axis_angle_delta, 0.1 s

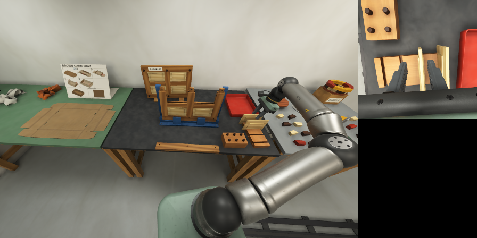R 462 -432 171, 5 22 -97, 99 -13 3, 34. Base. Head -9 47. Camera 11 137 706, 67 -11 -73, -16 -99 0

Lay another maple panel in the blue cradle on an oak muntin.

position: 0.2 -3.4 0.0; rotation: -0.30 0.95 0.00 1.1
base: 0.0 0.0 0.0
